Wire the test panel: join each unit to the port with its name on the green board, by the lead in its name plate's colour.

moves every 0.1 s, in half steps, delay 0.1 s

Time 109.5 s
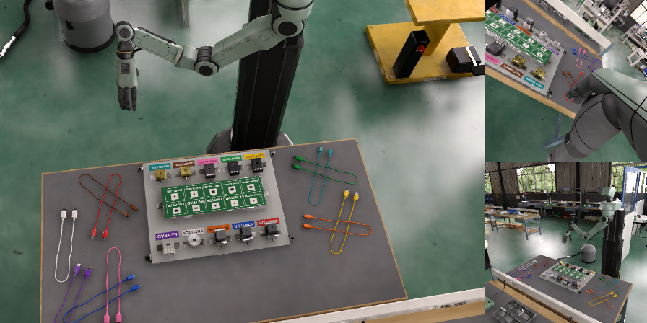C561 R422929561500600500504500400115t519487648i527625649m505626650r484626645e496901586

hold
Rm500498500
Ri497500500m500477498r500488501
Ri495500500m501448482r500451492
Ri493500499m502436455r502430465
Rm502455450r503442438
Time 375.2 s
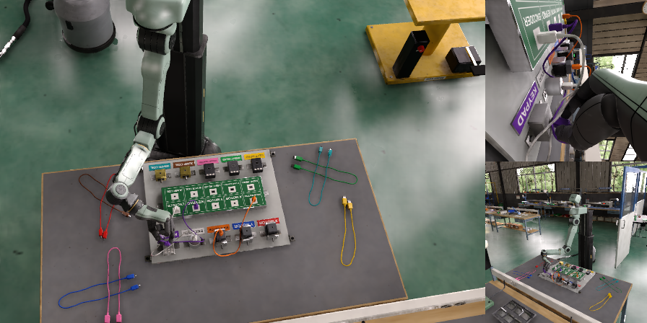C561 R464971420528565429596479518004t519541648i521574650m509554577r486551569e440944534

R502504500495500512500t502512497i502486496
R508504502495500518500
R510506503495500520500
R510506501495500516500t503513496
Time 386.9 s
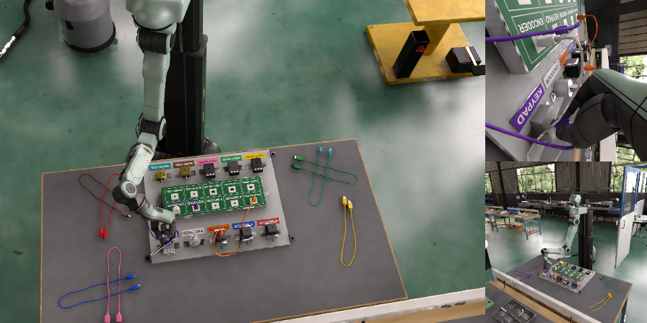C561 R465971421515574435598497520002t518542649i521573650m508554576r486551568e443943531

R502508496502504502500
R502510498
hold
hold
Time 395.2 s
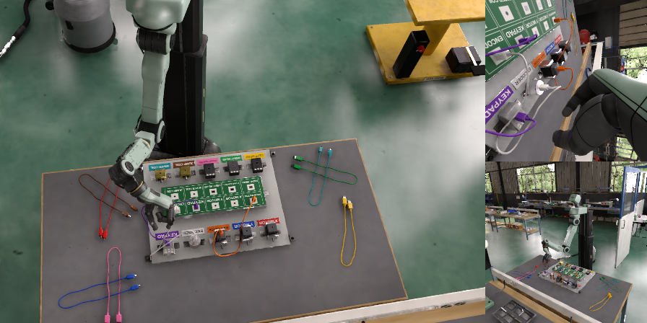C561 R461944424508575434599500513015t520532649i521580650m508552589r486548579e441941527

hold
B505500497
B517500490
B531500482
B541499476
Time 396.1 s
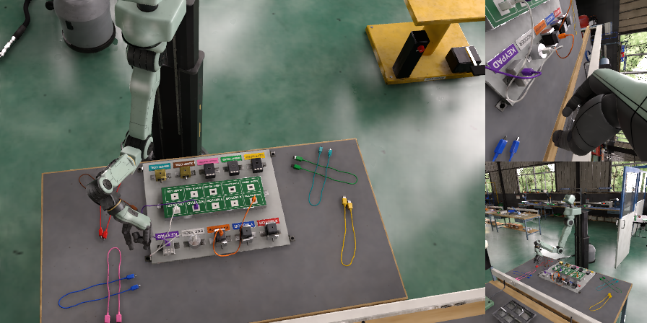C561 R442944404503575434600500504015t520532649i521580650m508552589r486548579e430941506

B516500492
hold
hold
hold
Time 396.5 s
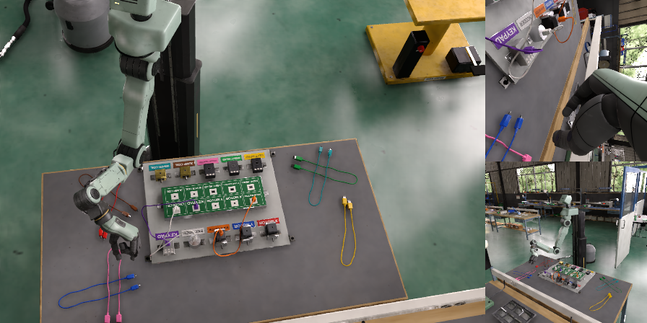C561 R432945394500575434600500500015t520532649i521580650m508552589r486548579e425941499

hold
hold
hold
hold
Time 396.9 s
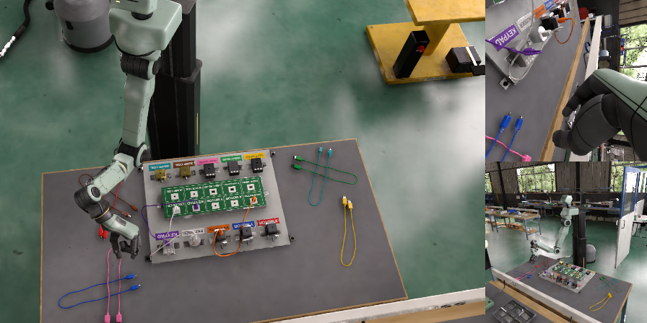C561 R432944395500575434600500500015t520532649i521580650m508552589r486548579e425941499

R500496502i499502500
R497488496504504497500t500502500i500498500
R492478491511508492500t500505499
R485470483519516484500t501516496i502486497m500500497r500500498
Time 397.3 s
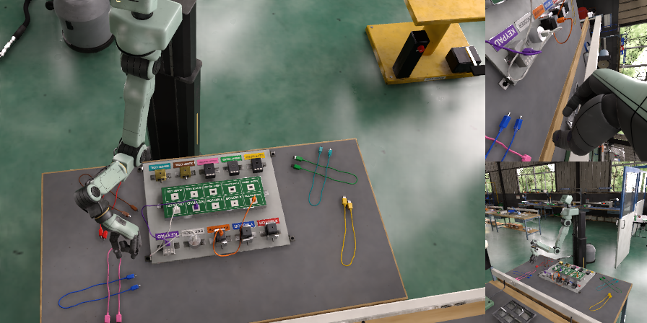C561 R432943395500575434600499499015t520532649i520581650m508552589r486548579e425941499

R477470474529524478500t499500500i500500501m499500500r500500501
R471488467534530473500t500503500i500497500r500501500
R469510463537532471500t499492502i499506501r500500501
R472530469539532468500
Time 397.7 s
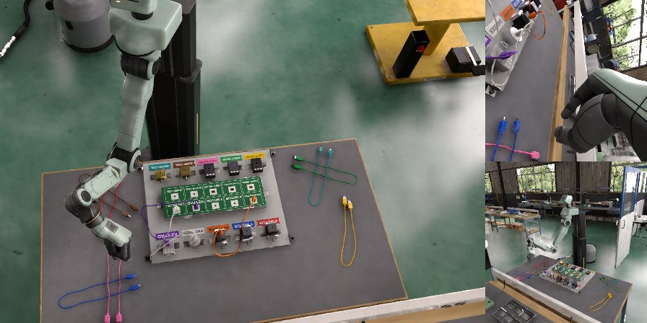C561 R427938390503587451597486481006t520538648i521576650m508552589r486548579e420935489

R477540474537534469500t500496501i499503501
R479548477537534471500
R482550481537534471500
R485552485537532471500
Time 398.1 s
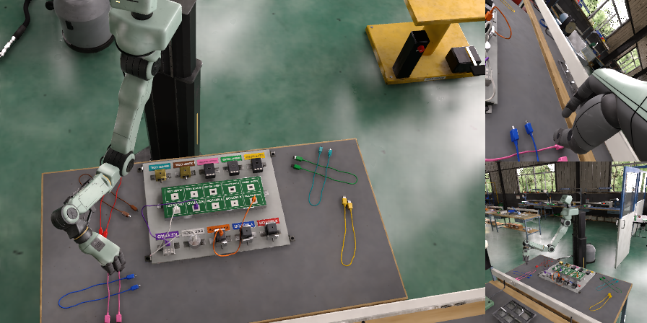C561 R422947385516596477583474451012t519534649i520579650m507552589r486548580e416930483

R485554486537532471500
R488556488537534471500
R488558490537534471500
R490558492537534471500
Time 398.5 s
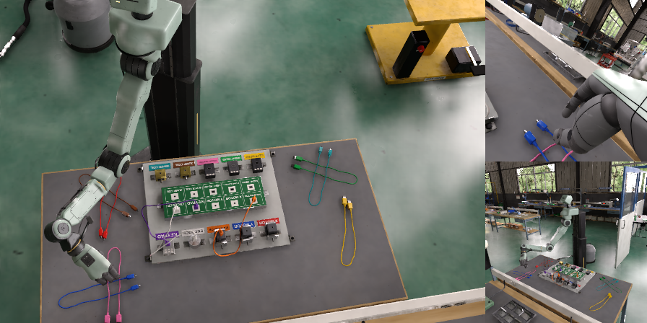C561 R420959383536593499561476425012t519534649i520579650m507552589r486548580e412927480

R491560496536534473500
R491558496536532473500
R493552497532530476500
R496540499523522481500
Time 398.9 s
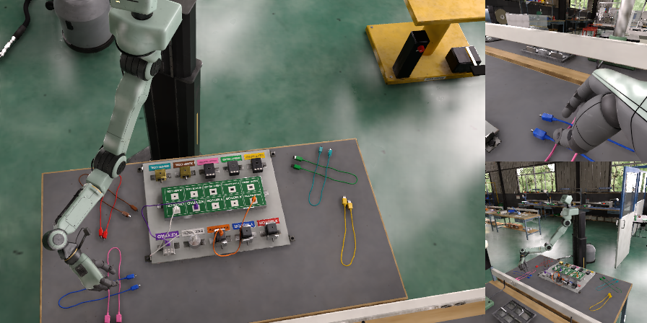C561 R419971382558580514536490407012t519534649i520579650m507552589r486548580e409924478

R498526500514514489500
R498512498507508495500
hold
hold
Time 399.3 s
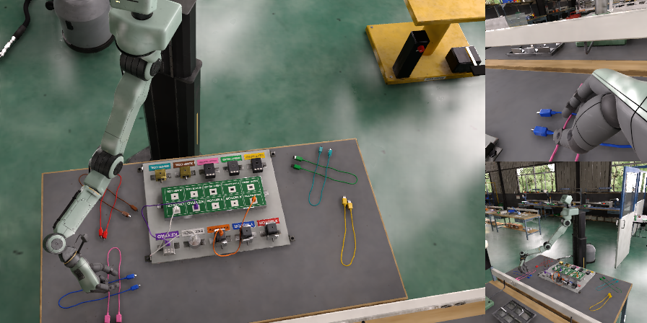C561 R419977382568571516523500403012t519534649i520579650m507552589r486548580e407922476

hold
R507502503500498502500
R516506507500496502500
R525512512500494500500
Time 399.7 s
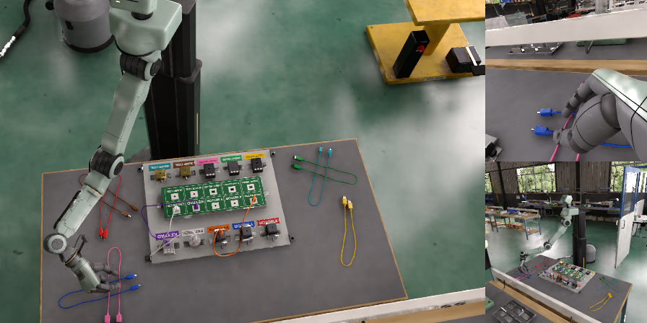C561 R419978382567572517524500403012t519534649i520579650m507552589r486548580e407923477

R531516513500494500500
R535516514500494500500
R533516514500494500500
R527516511500494500500
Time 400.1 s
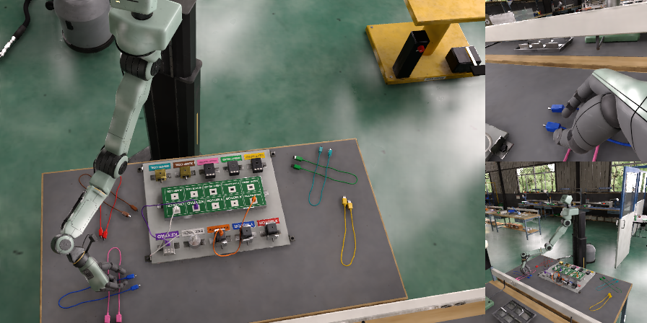C561 R426981385566572520528500404012t519534649i520579650m507552589r486548580e411926478

R518514507
R509510504
R504506501
hold
